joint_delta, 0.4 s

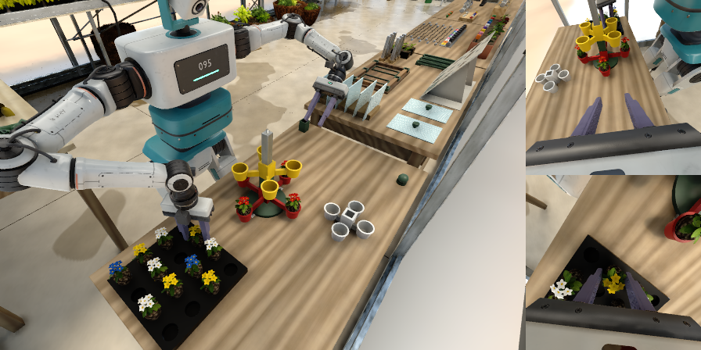R joints 94 65 -119 125 -104 69 -58, 345 -281 54, 0 0 -100, 87 50 0, 53. L joints 98 90 -110 101 -46 74 -91, 360 334 175, 0 -71 -71, -100 0 0, 54. Torso joints 323. Base. Camera 787 -501 749, -46 56 -69, 77 64 0

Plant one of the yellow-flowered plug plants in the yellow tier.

R499500500500499499500493 B500500500
